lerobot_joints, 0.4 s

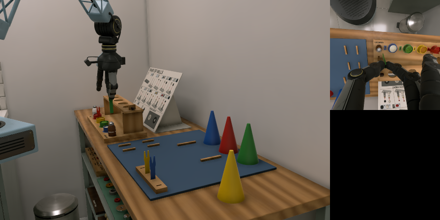R joints 27 21 36 117 -10 43 -46, 623 57 202, 5 10 -99, 50 86 11, 0, tips 0 -12 175, 30 107 171, 0 10 177, -30 94 176. Torso joints 525. Base. Camera -261 -901 411, 78 59 -22, 60 -80 -4
{"j1.pos": 27.4, "j2.pos": 20.8, "j3.pos": 36.1, "j4.pos": 116.8, "j5.pos": -9.9, "j6.pos": 43.2, "j7.pos": -46.3, "grip.pos": 0, "thumb_x.pos": 0.0, "thumb_y.pos": -11.6, "thumb_z.pos": 175.2, "index_x.pos": 30.3, "index_y.pos": 107.3, "index_z.pos": 170.8, "middle_x.pos": 0.0, "middle_y.pos": 9.5, "middle_z.pos": 177.1, "ring_x.pos": -30.3, "ring_y.pos": 94.0, "ring_z.pos": 176.5, "t1.pos": 525.3, "forward.pos": 0.0, "left.pos": 0.0, "turn_left.pos": 0.0}

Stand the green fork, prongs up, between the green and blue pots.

{"j1.pos": 16.4, "j2.pos": 27.6, "j3.pos": 33.5, "j4.pos": 109.6, "j5.pos": -14.1, "j6.pos": 43.1, "j7.pos": -35.9, "grip.pos": 0, "thumb_x.pos": 0.0, "thumb_y.pos": -3.0, "thumb_z.pos": 171.5, "index_x.pos": 30.3, "index_y.pos": 108.0, "index_z.pos": 170.4, "middle_x.pos": 0.0, "middle_y.pos": -3.3, "middle_z.pos": 171.2, "ring_x.pos": -30.3, "ring_y.pos": 94.1, "ring_z.pos": 176.4, "t1.pos": 525.3, "forward.pos": 0.0, "left.pos": 0.0, "turn_left.pos": 0.0}
